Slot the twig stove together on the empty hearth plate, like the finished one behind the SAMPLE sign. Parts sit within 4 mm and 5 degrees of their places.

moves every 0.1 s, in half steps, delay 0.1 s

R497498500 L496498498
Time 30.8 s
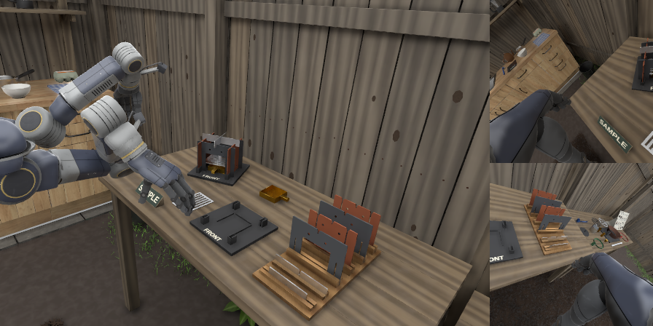C524 R461603419501600506599500487096t515488623i521606624m504606625r487607622l472604602e417601470 L414586522508600499549496413096t515512623i521394624m504394625r487393622l472396602e368578463

hold
Ri501500500r500489501l500498501
Ri502500500m501500500r500458494l502476507 L497500500
Ri502500500m502500500r502437467l506446496
Rm502500500r503450448l507439468
Rl505462455
Rl501489465
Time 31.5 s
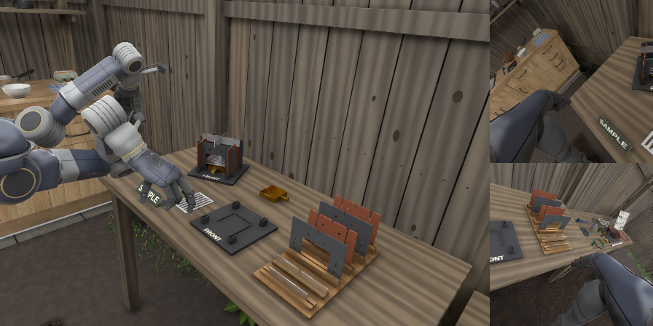C524 R461603419501600506599500487096t515488623i523606624m506606625r490540580l478541586e417601470 L414586522507600499548496413096t515512623i521394624m504394625r487393622l472396602e368578463

Rl500500486
Rr500500495l501500495
Rl501501496 B500497501
Rr500501497l500501497 B501491505
B502482511
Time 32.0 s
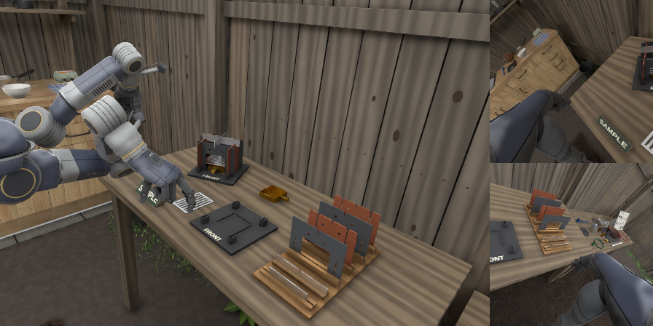C524 R462603419501600506599500487096t515488623i523606624m506606625r490540567l479538561e417601470 L414586522508600499549496413096t515512623i521394624m504394625r487393622l472396602e368578463

B503473516
B504464520
B504457523
B505451527
B506446530
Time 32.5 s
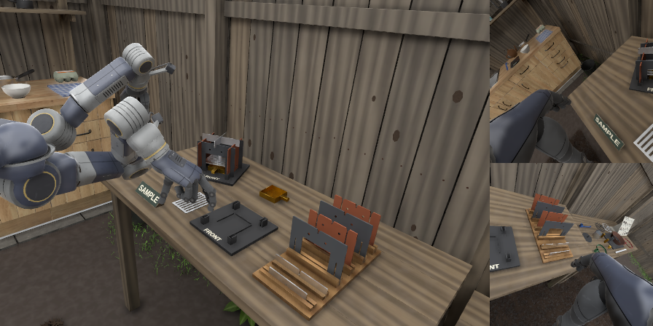C524 R475603420501600506600500493096t515488623i523606624m506606625r490541566l479539560e428601468 L421586520508600500554496416096t515512623i521394624m504394625r487393622l472396602e380578458

B507442533
B507440534
B507439534
B507440534
B507442533
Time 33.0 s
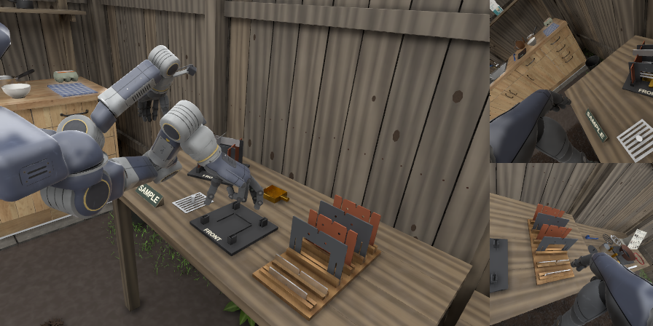C524 R506603425500600506600500507096t515488623i523606624m506606625r490541566l479539560e454601466 L439586516507600501565496424096t515512623i521394624m504394625r487393622l472396602e408577449

B507445531
B506449528
B505455525
B504462522
B503470518
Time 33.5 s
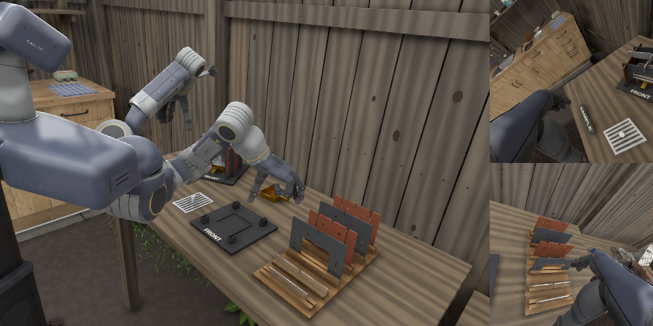C524 R530603432499600506598500517096t515488623i523606624m506606625r490541566l479539560e472601467 L453586516507600502573496432096t515512623i521394624m504394625r487393622l472396602e428578445

B502478513
B501487507
hold
hold
hold
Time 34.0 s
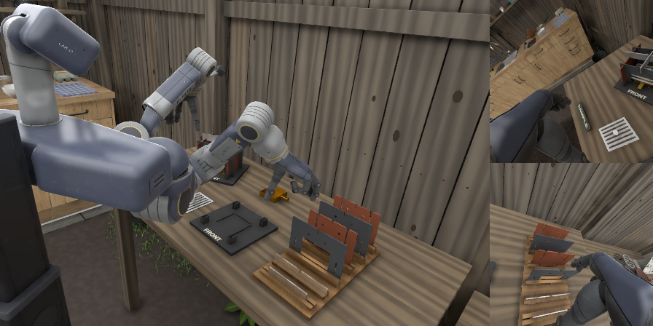C524 R536603434499600506598500521096t515488623i523606624m506606625r490541566l479539560e476601468 L457586516507600502575496434096t515512623i521394624m504394625r487393622l472396602e433578445

hold
hold
hold
hold
hold
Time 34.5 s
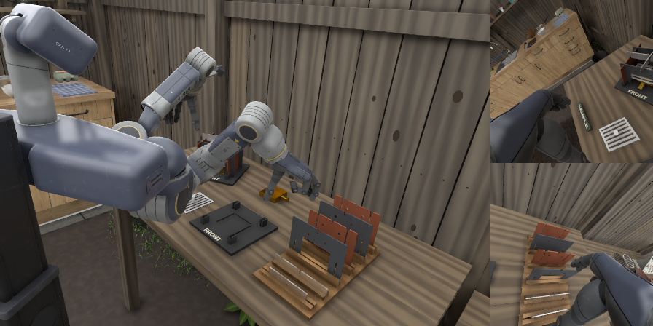C524 R536603434499600506598500521096t515488623i523606624m506606625r490541566l479539560e477601468 L457586516507600502575496434096t515512623i521394624m504394625r487393622l472396602e433578445

R497502511500498497500e474498505 L484498501501502501500e502502493
R498508527503496494500e447496508 L472498505505504506500e503506483
R498518551506494489500e415502508 L450496508511506512500e512520469
R499526572511490482500e404530496 L434496512518508519500e510538466
R500528588512486478500e410560483 L425494513522510523500e507556472
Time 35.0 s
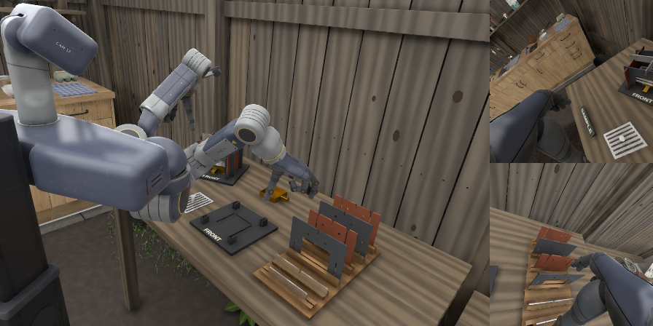C524 R536605441503600508597495523096t515488623i523606624m506606625r490541566l479539560e466600469 L451586517503600506573502432096t515512623i521394624m504394625r487393622l472396602e434580440

R499528596514486476500e432588465 L425490513523512525500e499562479
R501528600515484478500e464610449 L422486513523514525500e499564482
R502528602515482481500e484608441 L417486514525514524500e494566484
R503528603513482485500e496592443 L410484515525516521500e491566487
R503528603515482489500e499568452 L403484516523516519500e488562492
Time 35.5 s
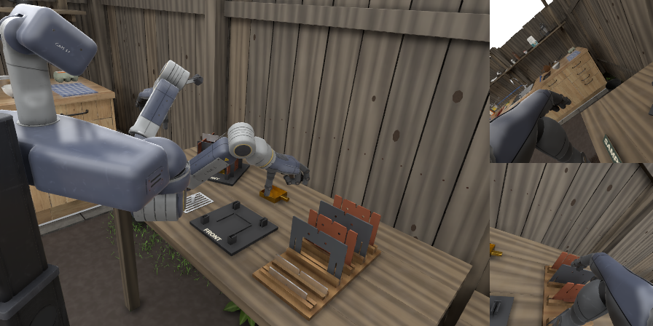C524 R538613467520596521590474535096t515488623i523606624m506606625r490541566l479539560e451623459 L430583522483595527561532427096t515512623i521394624m504394625r487393622l472396602e435596434

R502530602513482493500e511552459 L397486519522516518500e486554497
R502532602509482497500e515534472 L395488519519518515500e486544502
R506536601507482502500e513512491 L393492520517518512500e490530510
R506538601505482506500 L393494520512516508500e494512517
R506540598501482510500 L393500523508518506500e499494525
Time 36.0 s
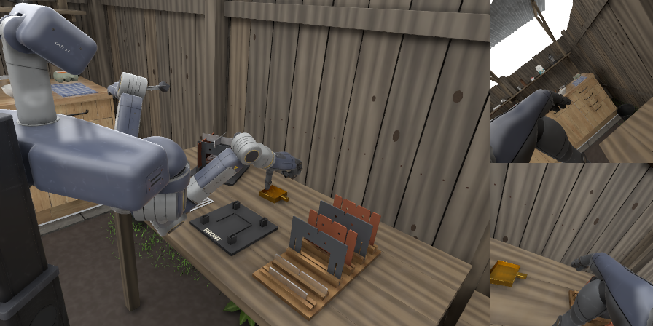C524 R539623499518592534581466548096t515488623i523606624m506606625r490541566l479539560e454634451 L400579529477584549541554427096t515512623i521394624m504394625r487393622l472396602e432609434

R508542597498480513500 L393504523504518504500
R509546598497480517500 L393508523500518503500
R509548595495480518500 L394512522499518501500
R509552595491478519500 L404516521496516501500
R509552592488478522500 L417518517496514501500e479462574
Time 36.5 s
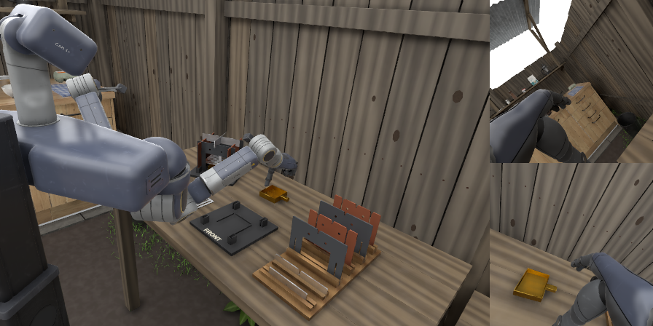C524 R541636526497595532575481563096t515488623i523606624m506606625r490541566l479539560e464625459 L371582536483583554527556422096t515512623i521394624m504394625r487393622l472396602e430600450

R510552584488480522500 L440514512497510500500e482472555
R510548573489484518500 L464510506499506499500e487486534
R507534551491490511500 L483504499
R505520528496494504500
R503508509499496501500
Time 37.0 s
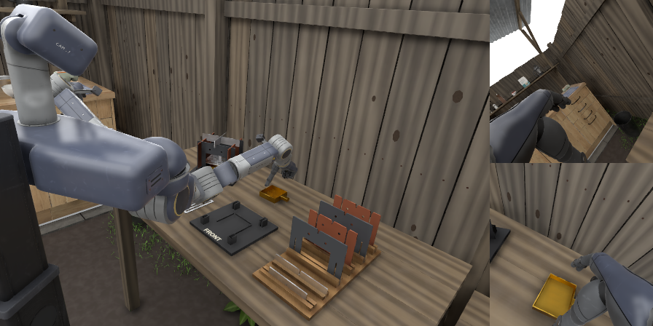C524 R541649545477595520566500575096t515488623i523606624m506606625r490541566l479539560e480613463 L360585539487584553521554419096t515512623i521394624m504394625r487393622l472396602e427595459

hold
R500496497
hold
hold
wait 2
R499496496 L496498498
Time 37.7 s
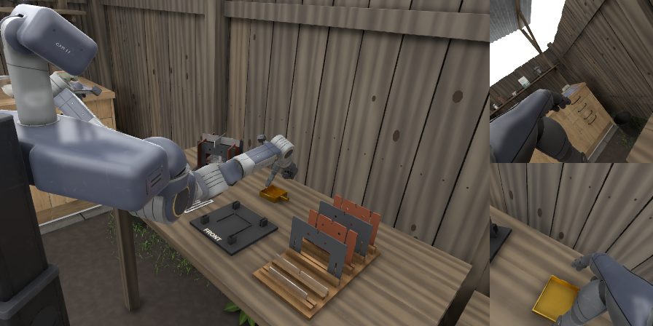C524 R542649546477595520565500576096t515488623i523606624m506606625r490541566l479539560e481612463 L360585538487584553522554419096t515512623i521394624m504394625r487393622l472396602e427595458

hold
L497500497
hold
R497498497
R497502497
R496512498500502500500
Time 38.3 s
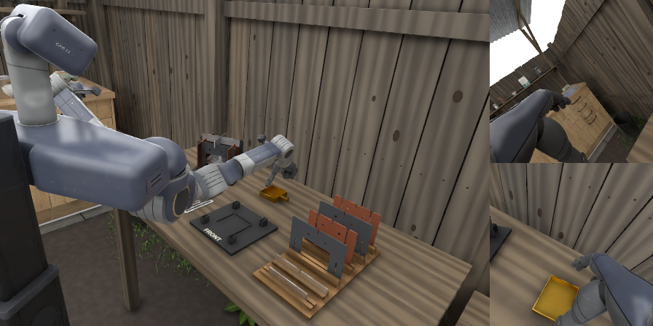C524 R542649546477595520565500576096t515488623i523606624m506606625r490541566l479539560e481612463 L360585538487584553522554419096t515512623i521394624m504394625r487393622l472396602e427595459

R494526500
R491542503500502500500
R493550504
R494548503
R496536501
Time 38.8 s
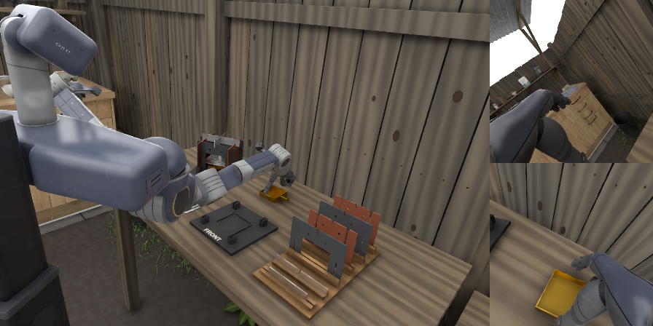C524 R541661547477595520566500575096t515488623i523606624m506606625r490541566l479539560e481616461 L360585538487584553522554419096t515512623i521394624m504394625r487393622l472396602e427595459

R494524500
R496514498
hold
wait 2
Rt500508501i500489501m500492500
Rt500512501i500486501m500488500
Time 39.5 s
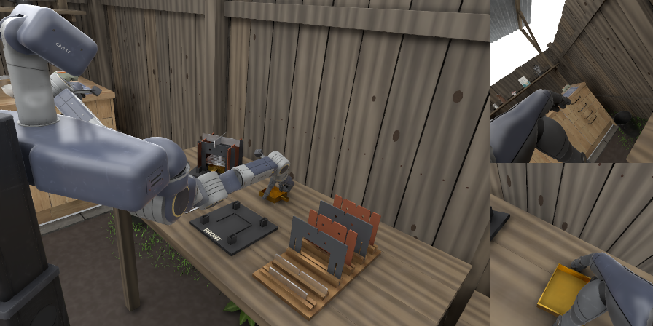C524 R540665547477595520566500575096t515488623i523605624m506606625r490541566l479539560e482618460 L360585538487584553522554419096t515512623i521394624m504394625r487393622l472396602e427595459

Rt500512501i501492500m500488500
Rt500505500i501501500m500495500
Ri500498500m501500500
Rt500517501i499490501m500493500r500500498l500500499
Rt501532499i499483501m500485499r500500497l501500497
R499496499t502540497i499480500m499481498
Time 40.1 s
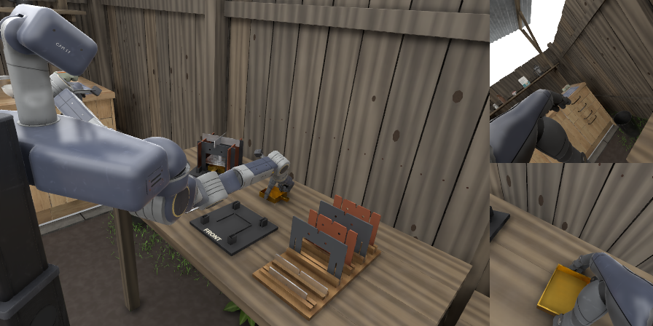C524 R540665547477595520566500575079t515500624i524594625m506594625r490541565l479539558e481618460 L360585538487584553522554419096t515512623i521394624m504394625r487393622l472396602e427595459

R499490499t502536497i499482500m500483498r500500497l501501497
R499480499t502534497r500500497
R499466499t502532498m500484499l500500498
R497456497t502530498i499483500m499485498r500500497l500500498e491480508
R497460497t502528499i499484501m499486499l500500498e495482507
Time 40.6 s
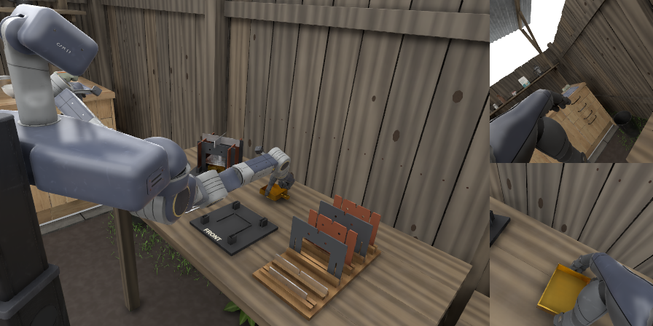C524 R540659547477595520566500575078t515501625i524593625m506594625r490540561l479540555e480616461 L360585538487584553522554419096t515512623i521394624m504394625r487393622l472396602e427595459

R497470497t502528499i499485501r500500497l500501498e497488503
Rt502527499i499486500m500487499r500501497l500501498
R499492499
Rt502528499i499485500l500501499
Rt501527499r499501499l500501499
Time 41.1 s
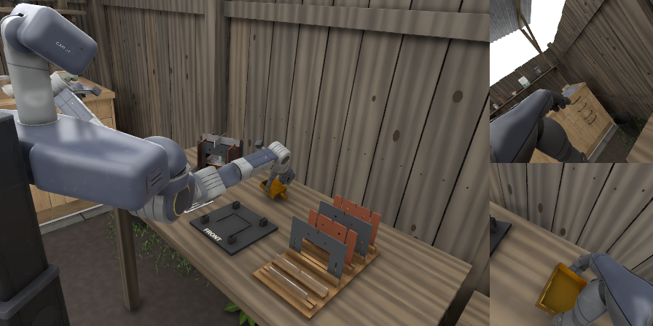C524 R540656547477595520566500575078t515500625i524594625m506594625r491541557l479541552e480614462 L360585538487584553522554419096t515512623i521394624m504394625r487393622l472396602e427595458

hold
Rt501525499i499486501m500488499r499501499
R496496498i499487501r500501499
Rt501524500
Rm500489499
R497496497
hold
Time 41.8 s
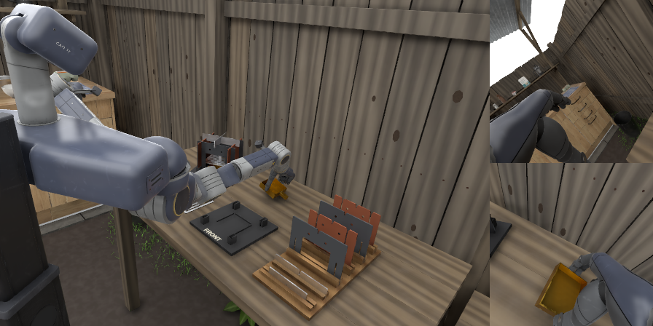C524 R540656547477595520566500575078t515500625i524593625m506594625r490543556l478542551e480614462 L360585538487584553522554419096t515512623i521394624m504394625r487393622l472396602e427595458

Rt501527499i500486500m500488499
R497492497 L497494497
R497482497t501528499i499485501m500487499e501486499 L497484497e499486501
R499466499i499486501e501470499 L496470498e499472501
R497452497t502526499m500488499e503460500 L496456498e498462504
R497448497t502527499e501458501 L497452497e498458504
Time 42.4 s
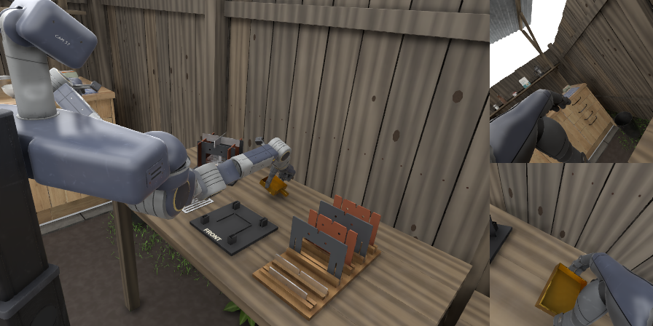C524 R540651547477595520566500575078t515500624i524593625m506594625r490543556l478542551e480611462 L360580538487584553522554419096t515512623i521394624m504394625r487393622l472396602e427592459

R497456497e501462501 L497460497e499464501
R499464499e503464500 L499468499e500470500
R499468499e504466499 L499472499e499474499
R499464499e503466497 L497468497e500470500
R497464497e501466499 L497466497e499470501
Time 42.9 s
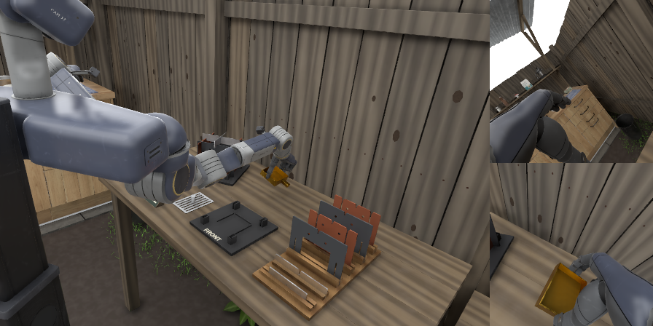C524 R540641547477595520566500575078t515500624i524593625m506594625r490543556l478542551e480602463 L360570538487584552522554419096t515512623i521394624m504394625r487393622l472396602e427582459

R497464497e501466499 L497468497e499472501
R497464497e501466499 L497468497e500472500
R497464497e504466499 L496468498e500468500
R497464497e503464497 L497468497e500468500
R497468497e503464497 L497470497e499472499
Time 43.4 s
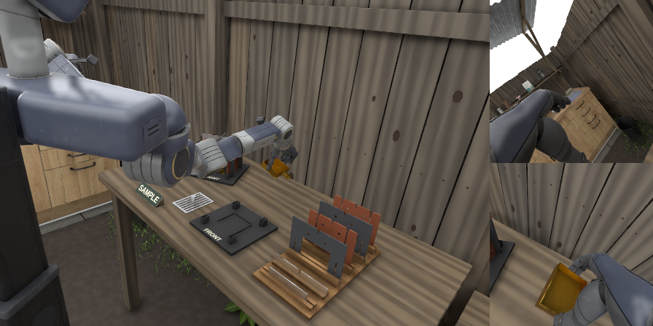C524 R540631547477595520566500575078t515500624i524593625m506594625r490543556l478542551e480591462 L360560538487584553522554419096t515512623i521394624m504394625r487393622l472396602e427571459

R497478497e503468497 L497480497e500480497
hold
hold
R499496499
hold
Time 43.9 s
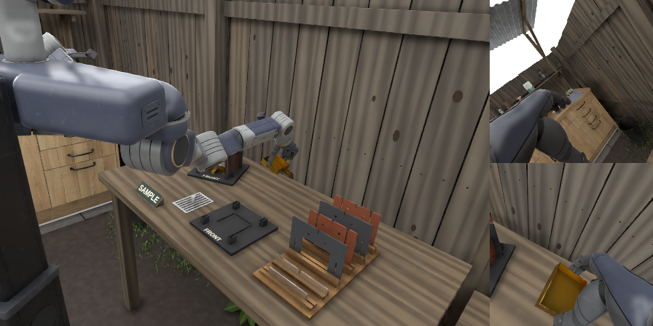C524 R540629547477595520566500575078t515500624i524593625m506594625r490543556l478542551e480588462 L360558538487584553522554419096t515512623i521394624m504394625r487393622l472396602e427568458

hold
R491496487500506497500
R483498475500514497500
R473502465497524497500
R469502458494532497500
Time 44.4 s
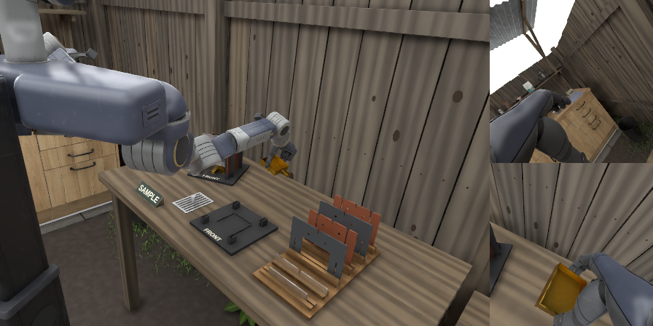C524 R538630543480596522574500568078t515500624i524593625m506594625r490543556l478542551e472593461 L360558538487584553522554419096t515512623i521394624m504394625r487393622l472396602e427568459

R464502452493536495500
R465502451493538495500
R465504451493538495500
R466504452492538497500t502526499
R466504452492538497500
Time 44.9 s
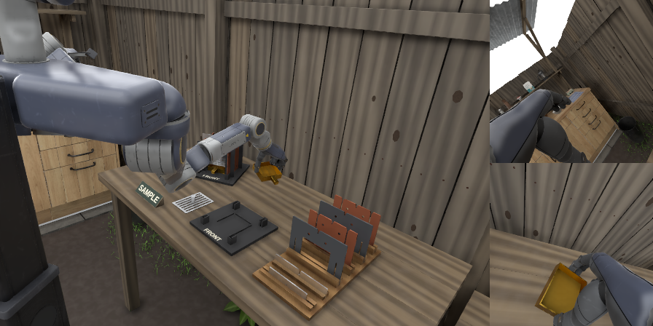C524 R529632531491597521592500538078t515500624i524593625m506594625r490543556l478542551e456603455 L360558538487584553522554419096t515512623i521394624m504394625r487393622l472396602e427568459

R466506452492538497500
R465508453490536498500
R466508455490536498500t502525500i499487501
R468510454492538500500e472502490
R469512455492538500500t501524500
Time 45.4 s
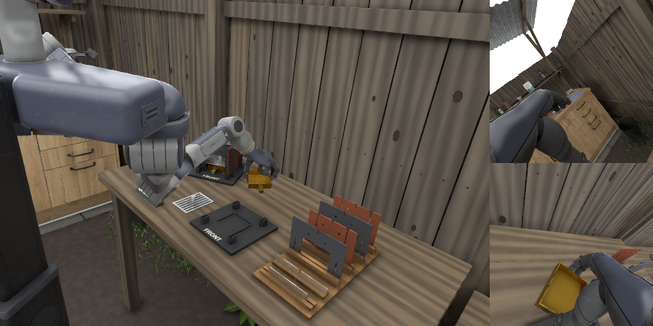C524 R521634520499599516600499508078t516500624i524593625m506594625r490543556l478542551e448607450 L360558538487584553522554419096t515512623i521394624m504394625r487393622l472396602e427568459

R469514455490538501500t501526499
R469516455490538501500t501528499i499485500m499487499
R468518456491538503500t501529499
R470520456491538503500t501528499
R472522458493536504500t501527499
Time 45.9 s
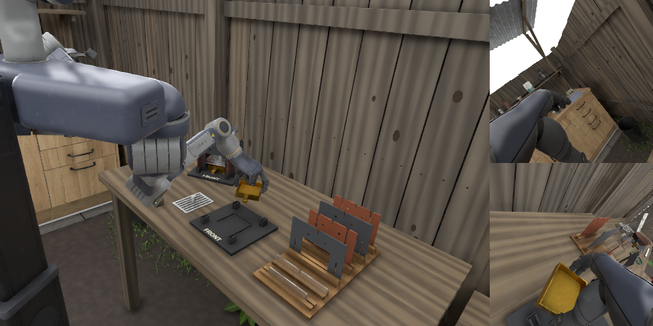C524 R512640506503600508595500469078t516500624i524593625m506593625r490543556l478542551e442608447 L360558538487584553522554419096t515512623i521394624m504394625r487393622l472396602e427568459

R472524458493536504500i499486500m500488499
R472526461491538505500t501526499
R472528461491538505500t500525500i500487501
R474528464493536504500t500524500m500489500
R476528465494534505500t500523500i500488501m500490500
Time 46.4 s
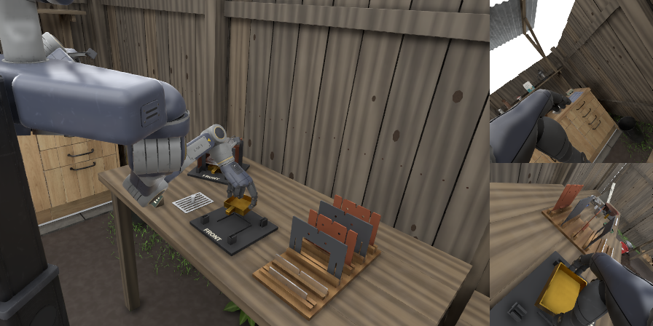C524 R506647497501600501580500440078t516500624i524593625m506593625r490543556l478542551e441608447 L360558538487584553522554419096t515512623i521394624m504394625r487393622l472396602e427568459

R481524471496526504500
R488518478497516503500t501526500i499486501m500488499e498494504
R495508488499508501500t501528499m500487499
R497500497i499485501
Rt501530498i499484500m500486498
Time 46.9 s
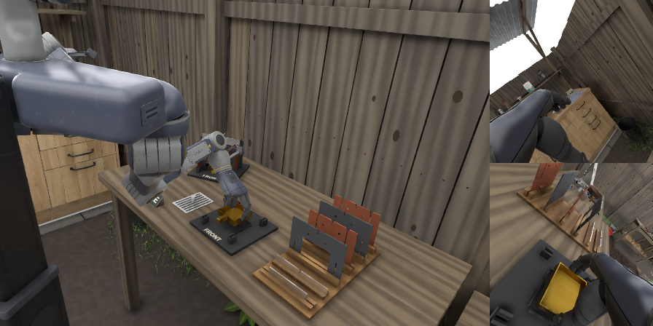C524 R502652491498600498569500427078t515500625i524593625m506594626r490543556l478542551e440608447 L360558538487584553522554419096t515512623i521394624m504394625r487393622l472396602e427568458

Rt501531498
Rm499485498
Rt501529499m499486499
Rt501527499i499485501m499487499
R501498499t501526499i499486501m500488499
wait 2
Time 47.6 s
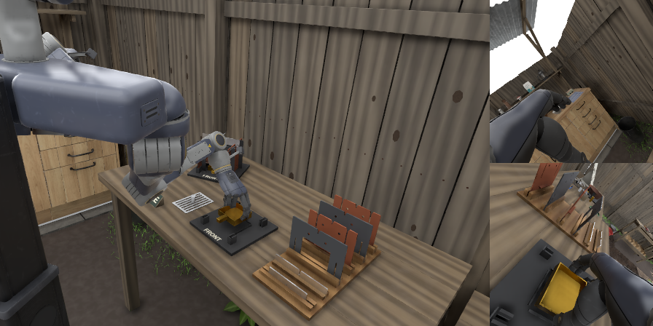C524 R502653492498600498569500427078t515500624i524593625m506593625r490543556l478542551e440608447 L360558538487584553522554419096t515512623i521394624m504394625r487393622l472396602e427568458

hold
R497500494496498501500
R495508491491498503500
R496520493
R497530497
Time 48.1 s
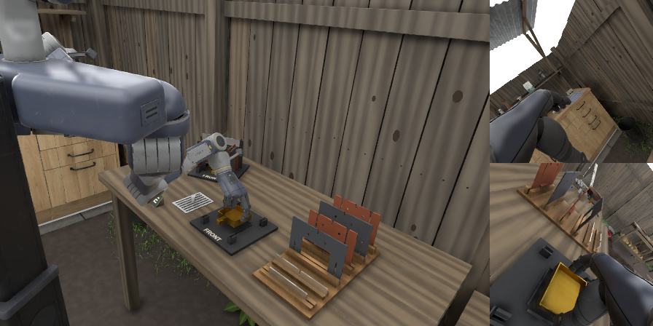C524 R502655491497600494569498428078t515500624i524593625m506593625r490543556l478542551e441608447 L360558538487584553522554419096t515512623i521394624m504394625r487393622l472396602e427568458

R499528499
R499520499
R500514497
R500510497
hold
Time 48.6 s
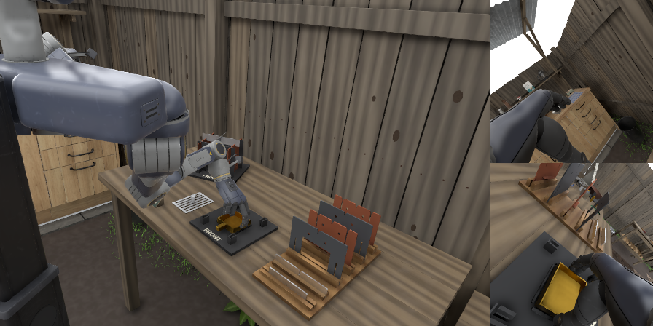C524 R502660491497600494569498428078t515500624i524593625m506593625r490543556l478542551e442609446 L360558538487584553522554419096t515512623i521394624m504394625r487393622l472396602e427568458

hold
R499506499t501525499i499487500m500489499
hold
Rt501518501i499490501m500492500
R500502497t500506501i500497501m500497500
R500500497t500499500i500501500m500501500
Rt500498500i500502500m500502500
Rt501498500i500503500m500503500
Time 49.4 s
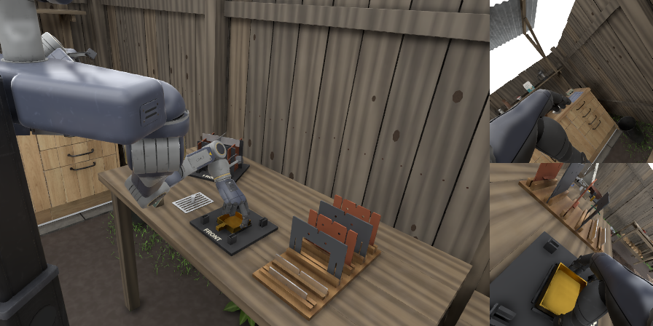C524 R502660491497600494569498428082t514498624i524594625m506595625r490543556l478542551e442609446 L360558538487584553522554419096t515512623i521394624m504394625r487393622l472396602e427568459

Rt501497500i500504500m500504500
Rt500492499i500506500m500509500r500500503l500498504
Rr500499504l500499503
Ri500504500r500498507l501498506
R499498499i500503500r500499504
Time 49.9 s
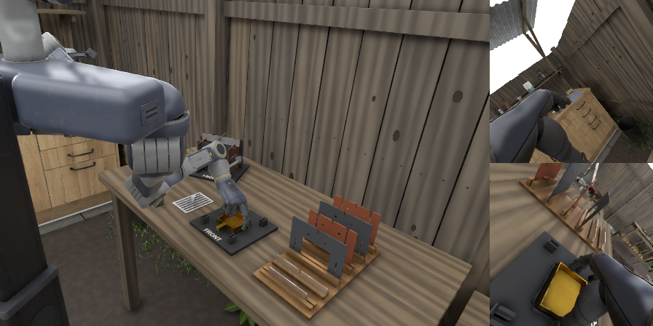C524 R502661491497600494569498428096t515490623i524602625m506603626r490542558l478540554e442609446 L360558538487584553522554419096t515512623i521394624m504394625r487393622l472396602e427568458

Rr500500504l500500503
R499496499r500500502l500500502
R499486499r500500502
R500470497500498500500t500509501i500497500m500496500r500499502l501500502
R500448497499494496500t500516501i500490500m500488500
